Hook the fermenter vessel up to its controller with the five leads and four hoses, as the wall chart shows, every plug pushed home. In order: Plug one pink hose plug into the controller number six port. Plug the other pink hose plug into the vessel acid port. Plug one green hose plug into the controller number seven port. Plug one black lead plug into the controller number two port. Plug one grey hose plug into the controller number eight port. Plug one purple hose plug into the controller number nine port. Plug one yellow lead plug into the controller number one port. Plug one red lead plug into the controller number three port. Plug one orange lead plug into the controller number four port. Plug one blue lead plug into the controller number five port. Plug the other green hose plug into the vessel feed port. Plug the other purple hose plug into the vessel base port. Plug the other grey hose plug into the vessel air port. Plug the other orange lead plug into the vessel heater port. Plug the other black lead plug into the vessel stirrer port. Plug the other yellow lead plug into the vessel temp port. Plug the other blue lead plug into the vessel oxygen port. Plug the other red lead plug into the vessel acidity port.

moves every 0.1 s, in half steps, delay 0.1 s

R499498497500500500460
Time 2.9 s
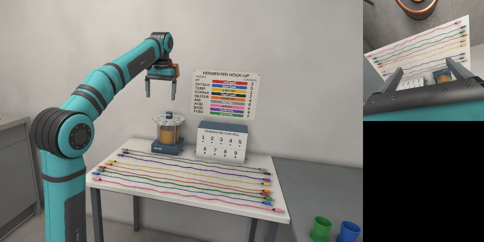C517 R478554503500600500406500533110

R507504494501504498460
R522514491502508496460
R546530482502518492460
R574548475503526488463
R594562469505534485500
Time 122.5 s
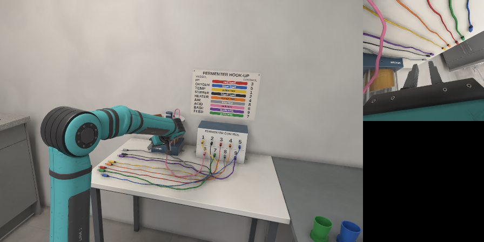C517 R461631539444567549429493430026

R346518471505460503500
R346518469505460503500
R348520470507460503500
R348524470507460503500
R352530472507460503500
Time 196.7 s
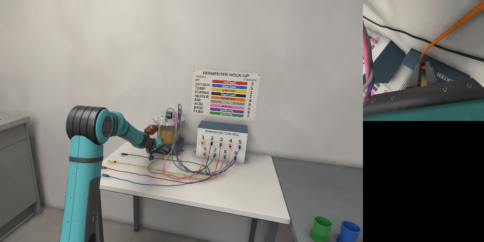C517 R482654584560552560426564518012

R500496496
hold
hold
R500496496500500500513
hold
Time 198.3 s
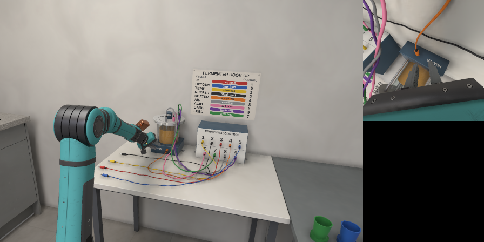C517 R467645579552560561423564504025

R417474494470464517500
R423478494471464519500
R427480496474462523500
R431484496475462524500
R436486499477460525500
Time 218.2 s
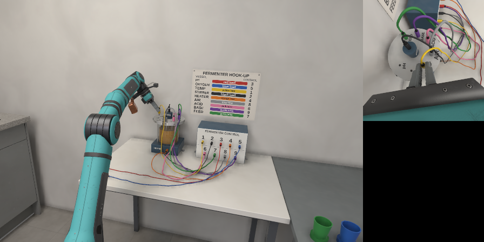C517 R469596601560579506511500401010

hold
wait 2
R501498498
hold
R501502498502500501500
R502508496
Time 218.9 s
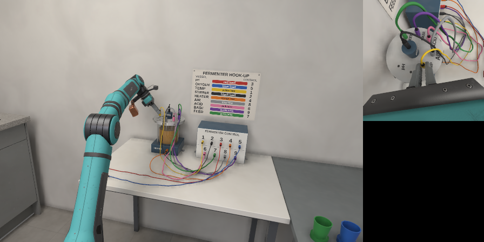C517 R469599602562578506511500401010

R502514496503500499500
R502518496
R501520498
R501520498
R501520498499500502500
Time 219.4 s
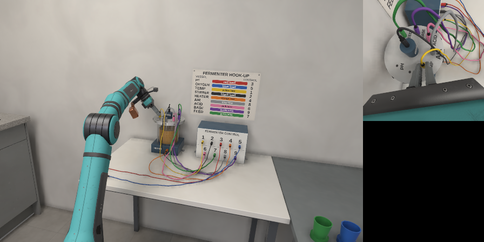C517 R470602602562578507511501401010

R503522499
R504524500498500504500
R506528501
R508534502497500505500
R508534502497500505500
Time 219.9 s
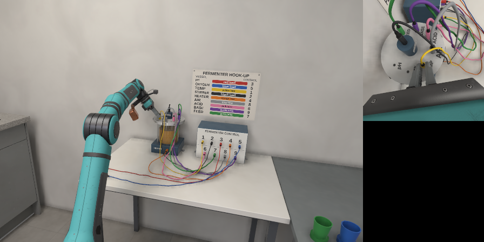C517 R470605602562578507511500401010

R510538502
hold
hold
R504516500498500504500
R501498498499500502500
R499494497500500500500
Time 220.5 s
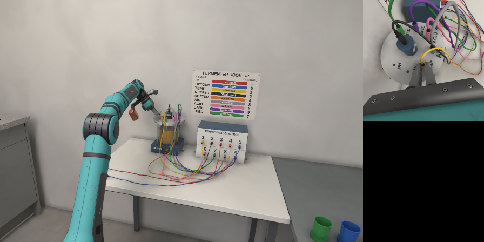C517 R470605602562578507511500401010

hold
hold
R502492496
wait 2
R502492496502500501515
hold
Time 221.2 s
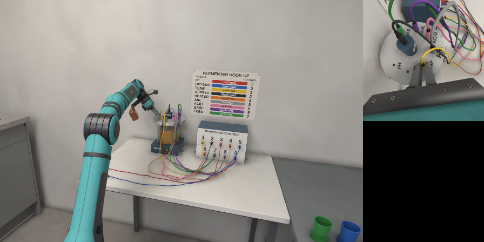C517 R470605602562578507511500401010

hold
R501498498
R493492497
R478482494499500502500
R456476481500498509500
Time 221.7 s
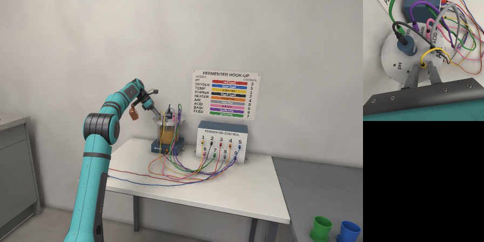C517 R469604602562578507511500401025

R432482461499498521500
R423498439500500533500
R423518424499502544500
R430536418501502549500
R436546415500504551500
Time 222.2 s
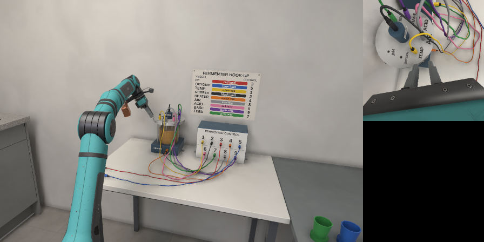C517 R457603594550587507511502401025

R439548409502506552500
R442548408500508551500
R443548406502508552500
R443546405501508554500
R444546403502510552500
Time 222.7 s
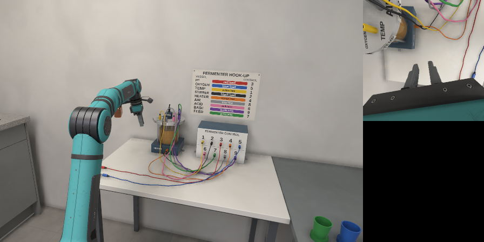C517 R444613577518598507506506400025

R445544401500510551500
R445542401500510551500
R444540403500512551500
R444540403502512552500
R444540403503514550500
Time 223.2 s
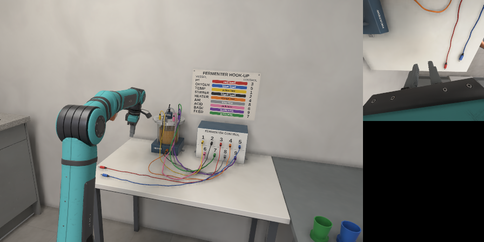C517 R433622558483598508497507400025

R444538403501514549500
R443536405501514549500
R443536405501516549500
R444536407502516547500
R444540407504518548500
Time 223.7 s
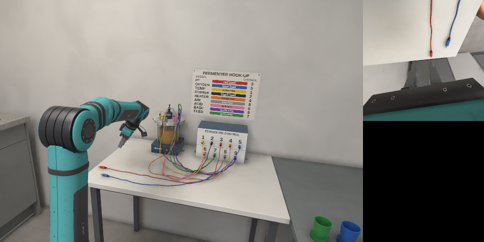C517 R421630539451587512485506401025

R445548410504518548500
R450560414504518544500
R455574426503516537500
R467576444503512526500
R480568464501508516500
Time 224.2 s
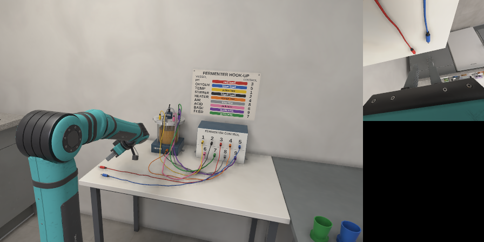C517 R410641521429567522472501404025

R490548480
R495526491
R498512495
R499502497
hold
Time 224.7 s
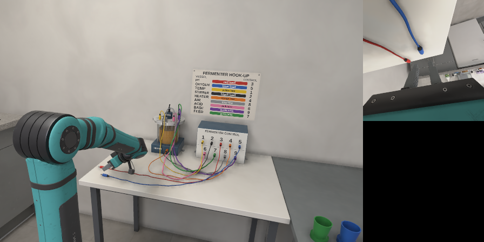C517 R408651517425561525468500405025

hold
R498510499
R498526499
R498540499
R498546499
R499542497
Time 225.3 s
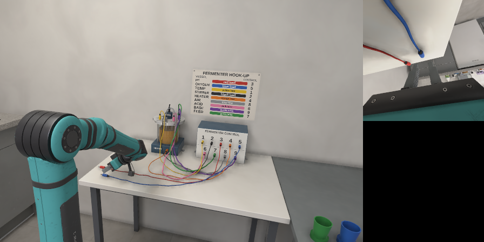C517 R407655517425562525468500405025

R501534498
hold
hold
R499502497
hold
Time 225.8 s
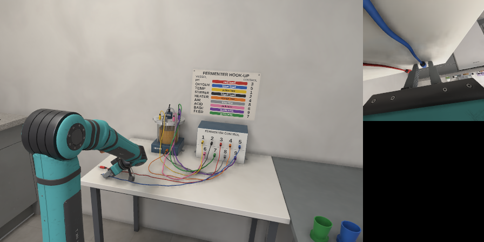C517 R407661517425562525468500405025

hold
hold
hold
R500498500500500500475
hold
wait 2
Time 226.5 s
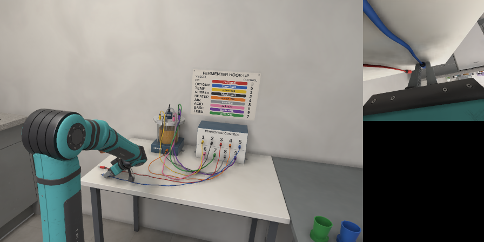C517 R407661517425562525468500405012

R499494497
R501478498
R502458501501498498500
R507428512502496496500
R515402525500494491500
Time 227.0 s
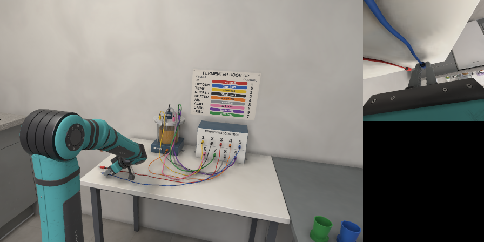C517 R407658517425562524469500405012

R524388542500488482500
R533386557499484473500
R542398575500480467500
R547410587501480461500
R551422593500480458500
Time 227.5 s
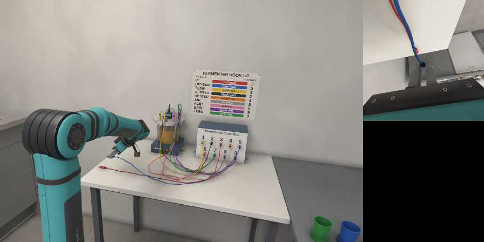C517 R413637528434573517478504402012

R552430596501480456500
R554436596502482454500
R556438597503482453500
R555438599503484453500
R555438599503484453500
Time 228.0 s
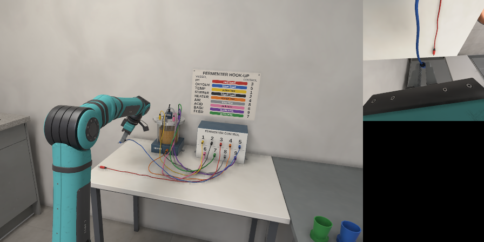C517 R424624547458590510494508401012

R556438602501486452500
R556438602501486452500
R558438603502488450500
R558438603503488451500
R558436603503490451500
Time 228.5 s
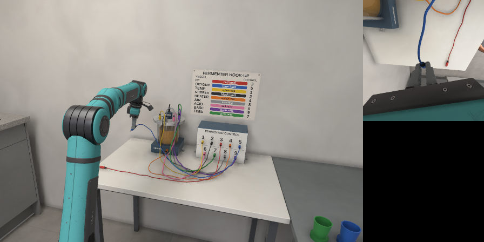C517 R436611568489599507507508401012

R559436603503490451500
R562436602502492450500
R563438601502492450500
R566438600502494450500
R568440599502494448500
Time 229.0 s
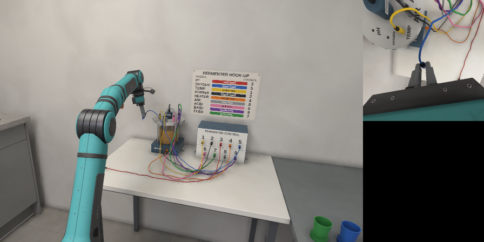C517 R448599590523597509516505401012

R571448598502496448500
R571458593502498450500
R569488584502500454500
R562518569504502460500
R546540544
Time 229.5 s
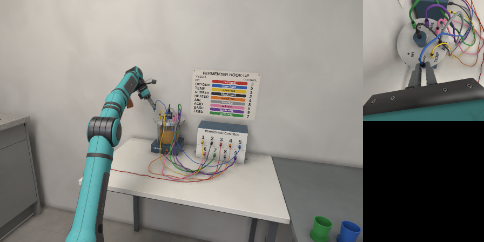C517 R462592609553584510518500402012

R527542522503500484500
R514530507
hold
R503506499
hold
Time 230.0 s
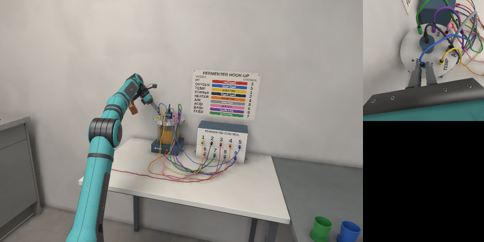C517 R466598613561578511518500402012

hold
hold
R502506496
R503514495
R503518495
R502518496
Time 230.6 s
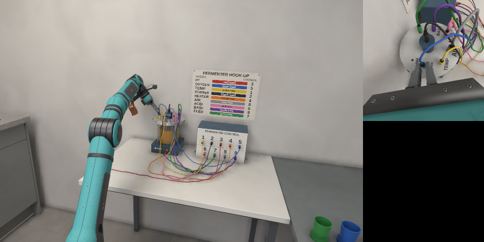C517 R467600613561578511518500402012

R502518496
R501520498
R503520499
R504526500499500502500
R506528501496500503500
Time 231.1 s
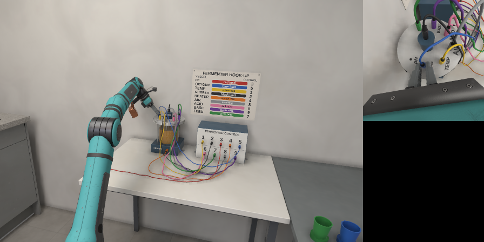C517 R467603613562578512518500402012

R506534501496500505500
R508540502
R510538502497500505500
hold
hold
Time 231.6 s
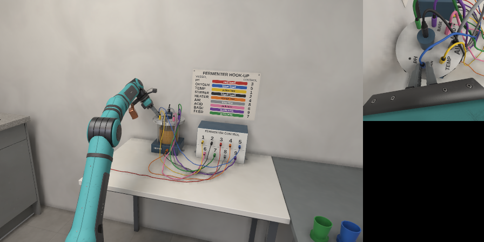C517 R467605613562578512518500402012

hold
R504516500498500504500
R501498498499500502500
R499494497
R501492498500500500500
hold
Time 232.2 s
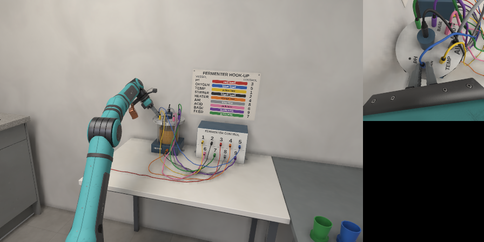C517 R467605613561578511518499402012

hold
hold
R502492496503500499513
hold
hold
R501496498500500500500
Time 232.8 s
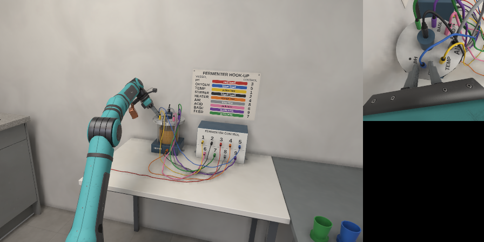C517 R467604613562578511518500402025

R499496497
R486486496499500502500
R470476488500500504500
R443476471499498515500
R421486452498498528500
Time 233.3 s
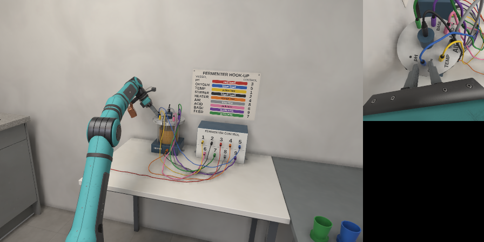C517 R464603613561579511518500402025

R413504437497500539500
R416522429498502546500
R425538425498504550500
R431546421498504552500
R433550417498506552500
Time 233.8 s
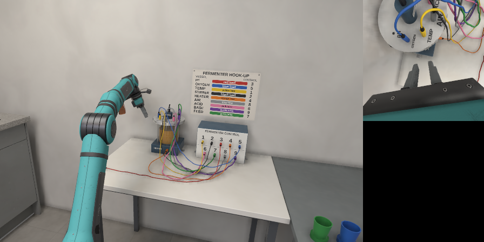C517 R447606601537592510517504402025

R434550416498506552500
R435548414498508552500
R436546415499508553500
R437546413498510552500
R437544413498510552500
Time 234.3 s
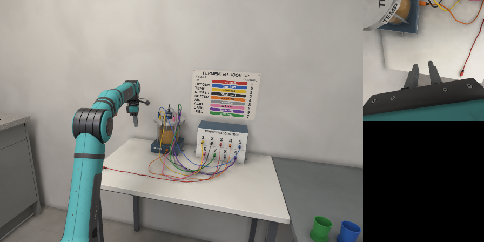C517 R434616584504600508511508401025

R437544413498510552500
R437542413498512552500
R438540411498512552500
R437540413498514550500
R437540413498514550500
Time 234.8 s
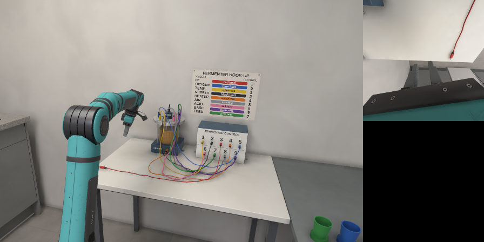C517 R421625567469595508500508400025

R436538415498514550500
R438538415498514550500
R437538417497516547500
R437542417497518547500
R439550418498518546500
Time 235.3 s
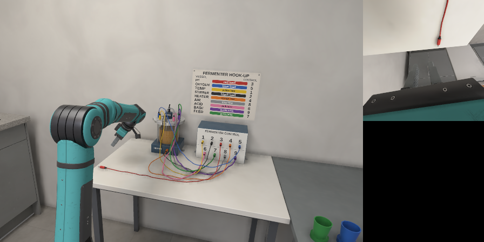C517 R408634550440579512488505401025

R446566428500516542500
R456578439500514533500
R471574459500510522500
R483560474
R493536488
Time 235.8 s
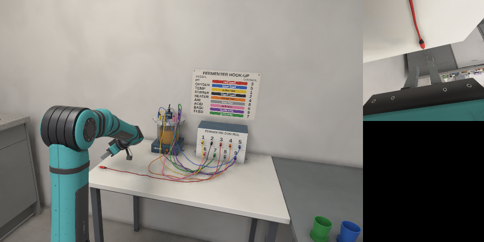C517 R398648538424563518477501403025

R496518494499500502500
hold
hold
hold
R501510498
R501524498
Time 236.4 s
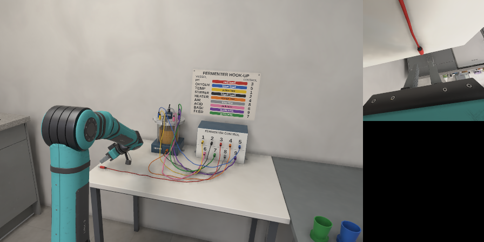C517 R397651537423561519476500403025

R501540498
R499546497
R499544497
R499534497
R501520498
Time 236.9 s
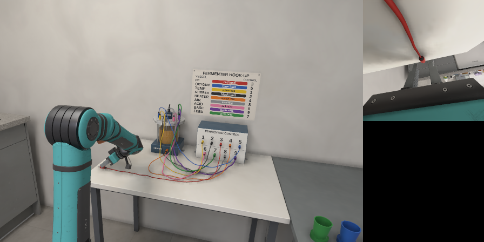C517 R397659537423561518476500403025

hold
hold
hold
hold
R501496498500500500475
hold
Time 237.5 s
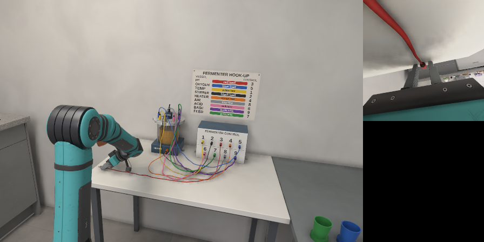C517 R397661537423561518476500403025

hold
hold
R500488500
R500472500
R504444506504498497500
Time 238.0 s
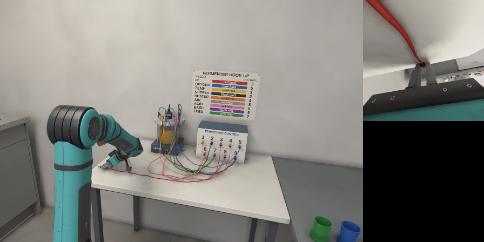C517 R397661537423562518476500403012

R510414516505494494500
R520394532510490487500
R532386549514484480500
R542392562519480474500
R546402571522478468500
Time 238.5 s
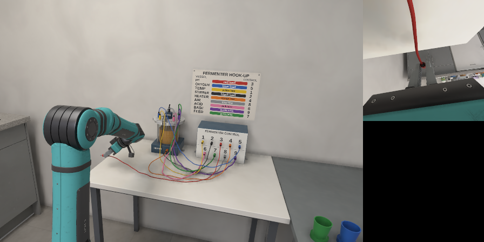C517 R401643543427566517483507402012

R548416576523476465500
R549426579523476465500
R551434579522476462500
R553440580522476462500
R554440581522476462500
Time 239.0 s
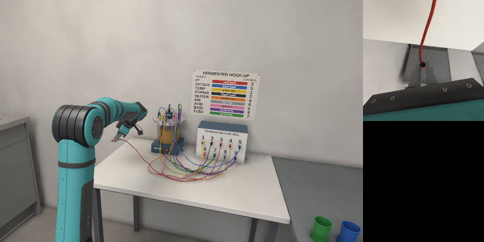C517 R411627559443580517504524403012

R554442581522476462500
R555442584522476462500
R557442585522478462500
R559440586521478461500
R561440586521478461500
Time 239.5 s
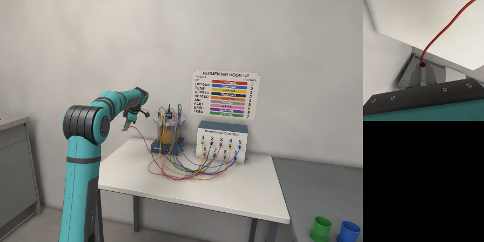C517 R422616576462590522528534410012

R561440586521478461500
R563440587521478461500
R565440586522480459500
R567440587522480459500
R568442585520480458500
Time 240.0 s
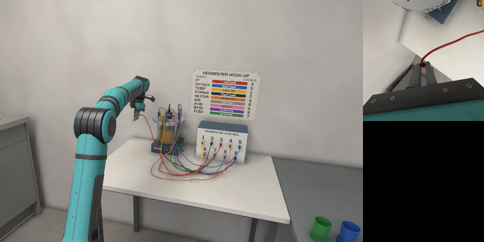C517 R435605594483594531550535421012

R570442586520480458500
R572442583518480458500
R575444580519482456500
R578448573517482455500
R581452567517482455500
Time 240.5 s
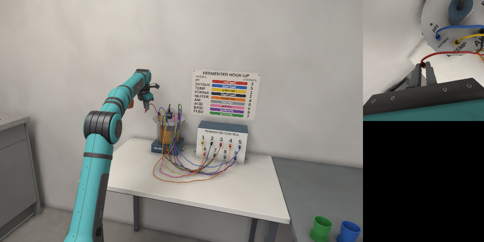C517 R449593611506591541570526433012

R587462559514482456500
R591474552512482455500
R588500539509484458500
R578532526506486463500
R560554513504490473500
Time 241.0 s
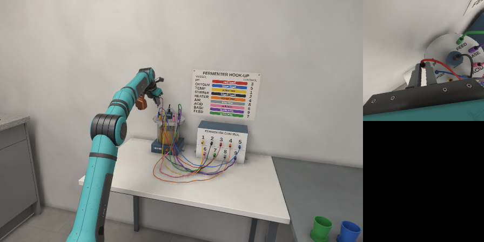C517 R466589623526582551583508445012

R537558502501494483500
R518544495502498492500
R505524494
hold
hold
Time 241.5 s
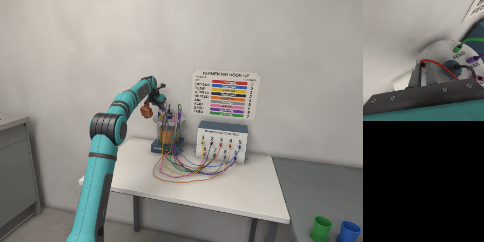C517 R473598624533578553585500448012

R501500498
hold
hold
R502504496
R502512496501500498500
R502518496
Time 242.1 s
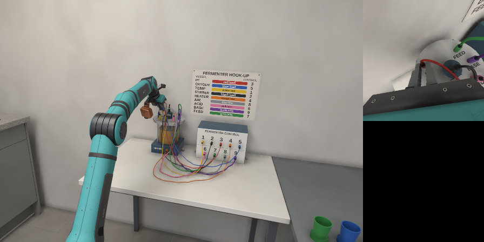C517 R473599624532578553585500448012

R501518498
R501520498
R501520498
R501522498499500502500
R502524501
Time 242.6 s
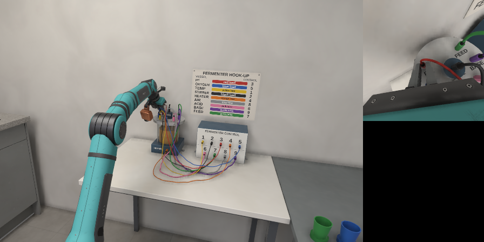C517 R473603624533578553585500448012

R503528504496500503500
R504532506495500502500
R506538507492500503500
R505540509
hold
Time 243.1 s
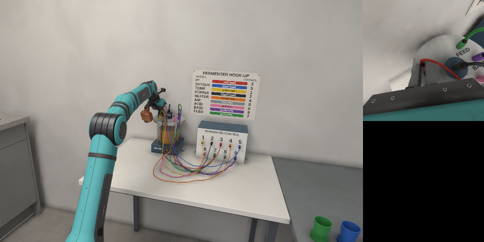C517 R473605624532579553585500448012

R505540509
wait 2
R503518504497500501500
R500498500500500500500
R499494497
hold
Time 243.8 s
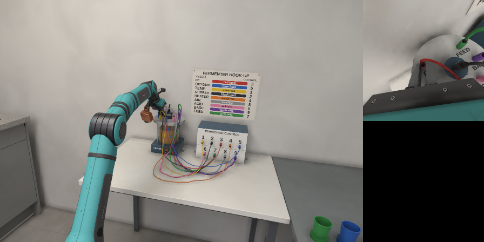C517 R473605624533578553585500448012

R499492497503500499500
hold
hold
hold
R501492498503500499518
hold
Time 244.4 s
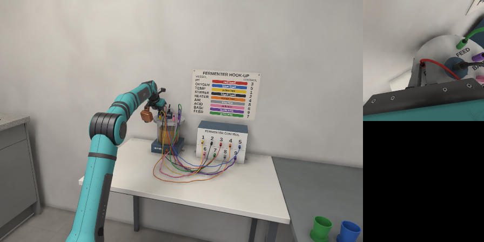C517 R473605624532579553585500448012

hold
hold
R498490495
R493476488
R483450481
R468424474503500499500
